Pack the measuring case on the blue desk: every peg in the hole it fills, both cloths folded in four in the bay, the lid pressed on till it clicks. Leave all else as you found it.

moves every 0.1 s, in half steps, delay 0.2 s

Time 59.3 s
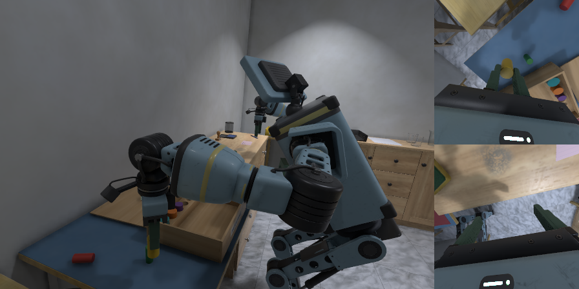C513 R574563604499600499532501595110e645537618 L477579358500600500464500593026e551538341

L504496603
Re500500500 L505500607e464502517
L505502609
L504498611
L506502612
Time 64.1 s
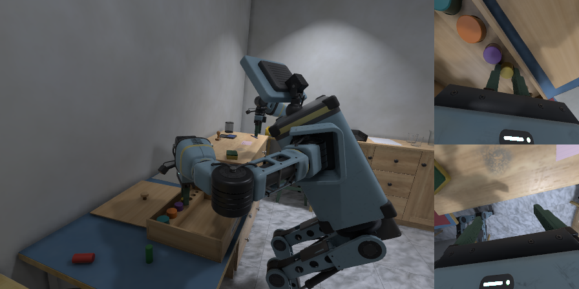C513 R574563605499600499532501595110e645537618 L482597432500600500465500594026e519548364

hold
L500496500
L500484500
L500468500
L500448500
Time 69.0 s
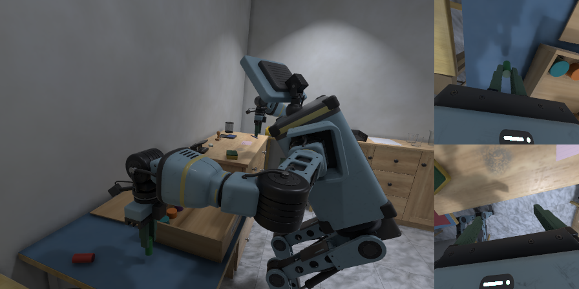C513 R574563604499600499532501595110e645536618 L468591372500600500533500595018e541542346

L512462560
L519484582
L521496597
L522500606
L524500608
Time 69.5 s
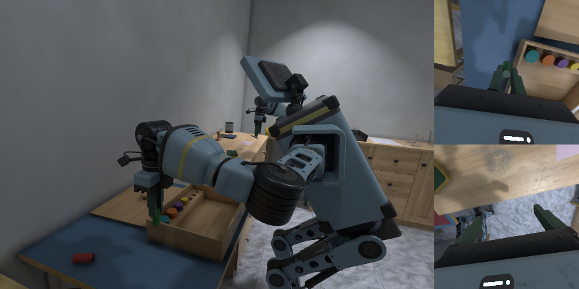C513 R574563604499600499532501595110e645537618 L472577386500600500533500595018e536540349

L524500606e461502528
L524500606e457500534
L524500608e451502542
L524500608e450504546
L524500606
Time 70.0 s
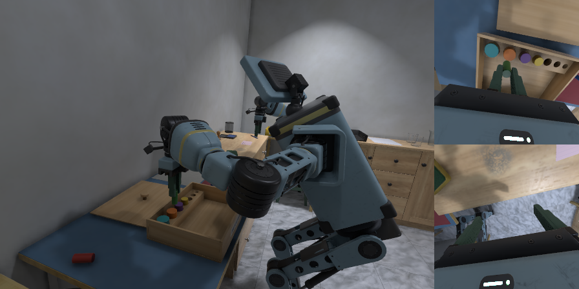C513 R574563604499600499532501595110e645537618 L479577414500600499532501595018e525541358

L524500606
L522504600
L519510586
L516522563
L509538536
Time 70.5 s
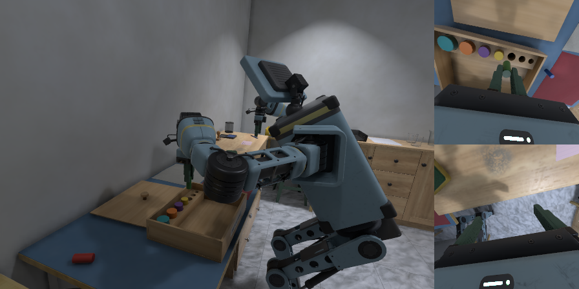C513 R574563605499600499532501595110e645537618 L486577442500600499533501595018e512543374

L504544516
L501538504
L500524500e503504497
L498510499e501496498
hold
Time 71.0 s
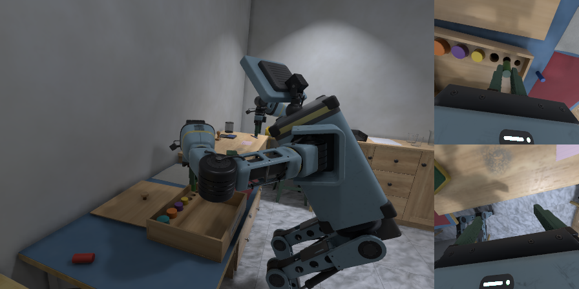C513 R574563604499600499532501595110e645537618 L488586449500600500533500595018e510547377

L500500500
hold
hold
L500502500
L500506500
L502510501
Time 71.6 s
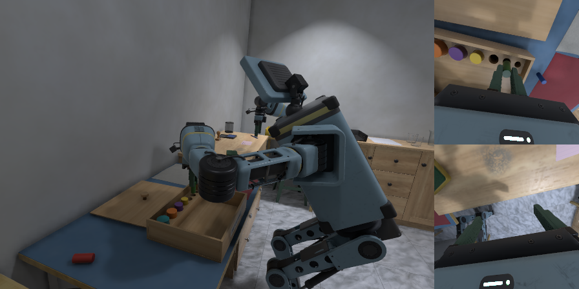C513 R574563605499600499532501595110e645537618 L488587449500600500533500595018e510546377

L502512501
L500512500
L500510500
L500512500
L500512500
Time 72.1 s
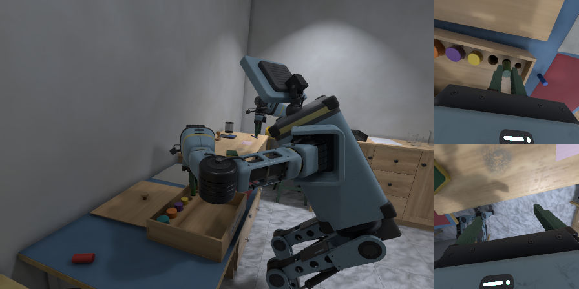C513 R574563605499600499532501595110e645537618 L488590449500600500533500595018e510548376

L500514500
L500512500
L500510500
L500510500
L500512500
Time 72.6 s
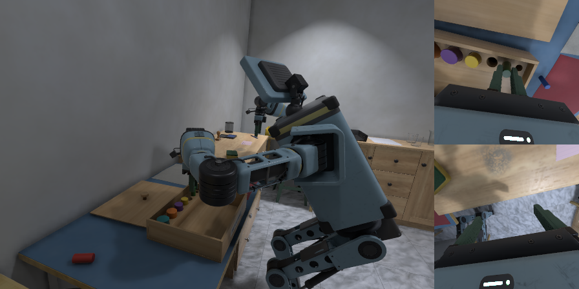C513 R574563605499600499532501595110e645537618 L488593449500600500533500595018e511549376

L500512500
L500512500
L500512500
L500508500
L500504500
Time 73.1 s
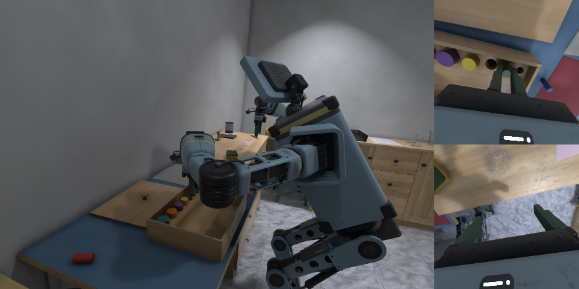C513 R574563605499600499532501595110e645537618 L488596449500600500533500595018e511550376

L500502500
hold
hold
L500502500500500500510
L500502500500500500505
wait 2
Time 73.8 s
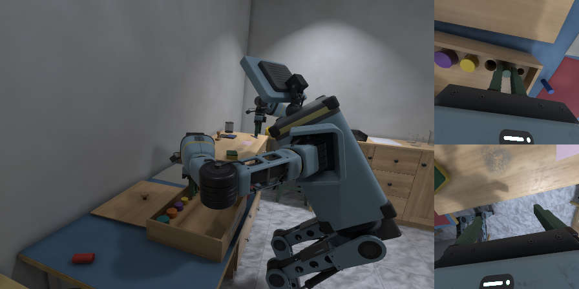C513 R574563605499600499532501595110e645537618 L488597449500600500533500595026e511551376

L500492500
L500480500
L500462500
L500444500
L496442493500500500516
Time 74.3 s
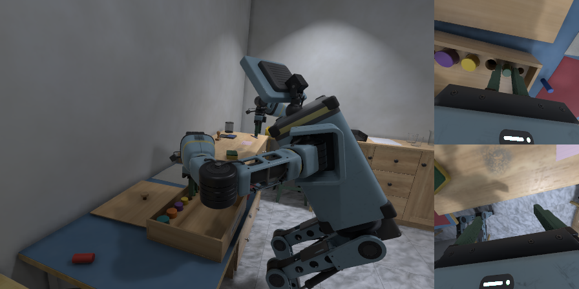C513 R574563605499600499532501595110e645537618 L488594449500600500533500595023e511549376

L488456484501498504500
L475476464501492511500
L457490438501488519500e532486453
L444498418501484525500e547488436
L439500408502484530500
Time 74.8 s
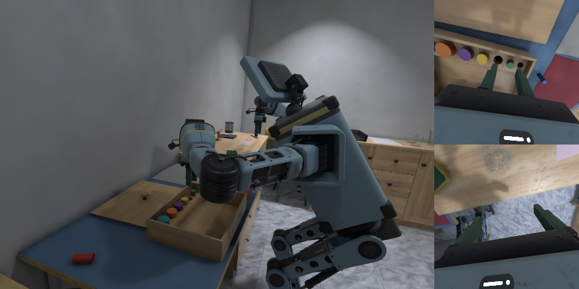C513 R574563605499600499532501595110e645537618 L485584445496600500530501595039e512546374

L435502405502482532500
L434500403502482532500
L436500403502482530500
L436498403502482530500
L436498403502482532500
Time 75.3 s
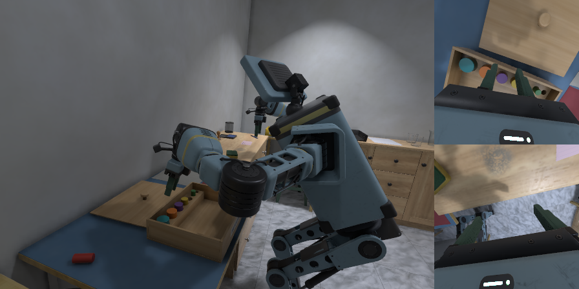C513 R574563605499600499532501595110e645536618 L466583419467595500513504599039e528544355

L436498403502482532500
L436500403502482532500
L436502403502482530500
L437508406503484526500
L438520410503488519500
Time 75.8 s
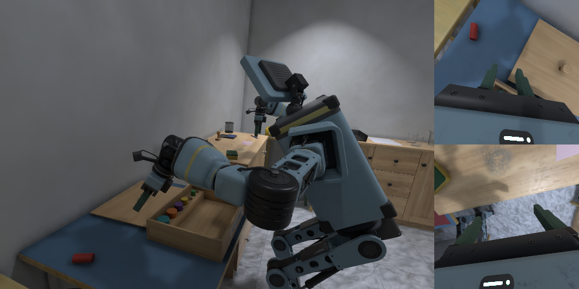C513 R574563605499600499532501595110e645536618 L448583394443582495495503600039e539543347

L440530417501494513500
L444538426
L454536443
L469528464e483506510
L484516483e490498506
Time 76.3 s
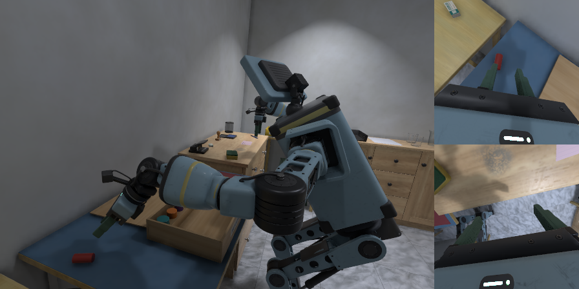C513 R574563604499600499532501595110e645536618 L432590372434574492487500599039e539545347

L493504494
hold
hold
hold
hold
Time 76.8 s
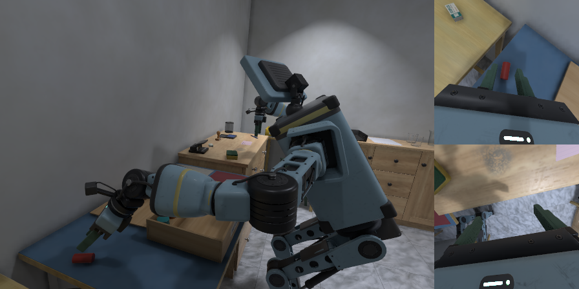C513 R574563605499600499532501595110e645537618 L428593368434574492488500599039e537545348

L499510502
L499522502
L498532501
L498538501
L498540501
L498538501498498499500
L498532501
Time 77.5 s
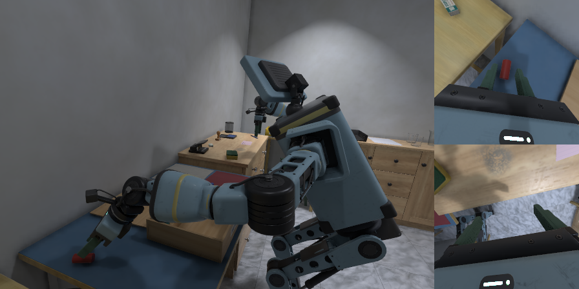C513 R574563605499600499532501595110e645537618 L428600369434574492488500599039e536547349

L498524501
L498514499
hold
hold
L502500501500500500475
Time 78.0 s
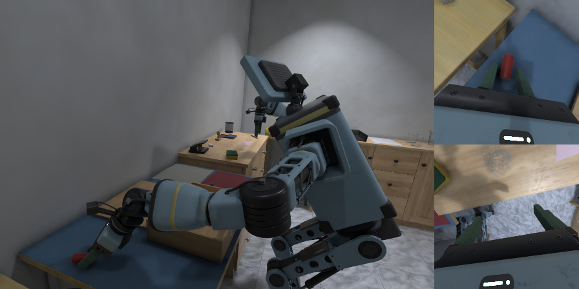C513 R574563604499600499532501595110e645537618 L427607369434575491487500599039e535549350

hold
L500500500
hold
hold
hold
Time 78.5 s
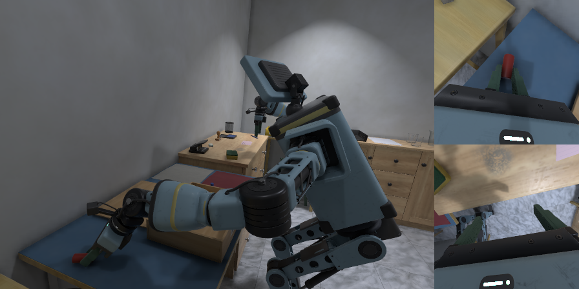C513 R574563605499600499532501595110e645537618 L427607369434575491487500599022e535549350

L500498500500500500490
L500486500
L500472500
L502450501
L506434500
L513440499502500499500
L516458500505498497500
